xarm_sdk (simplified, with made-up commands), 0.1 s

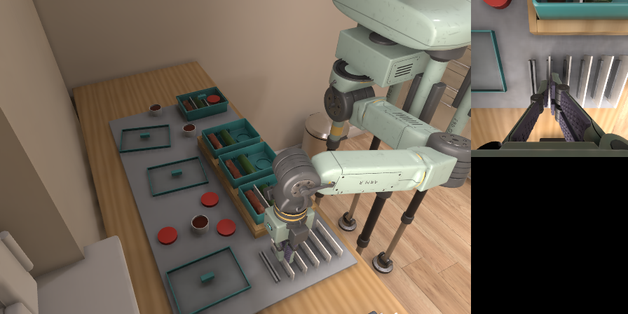R 627 307 49, 0 0 -100, -100 0 0, 2. Base. Camera 897 640 715, -31 -67 -67, -90 43 0
arm.set_servo_cartesian([627.1, 306.6, 48.6, -180.0, 0.0, -90.0])
arm.set_gripper_position(15)
base.move(0.0, 0.0, 0.0)

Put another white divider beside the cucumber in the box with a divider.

arm.set_servo_cartesian([627.2, 306.6, 48.7, -179.9, 0.0, -90.0])
arm.set_gripper_position(0)
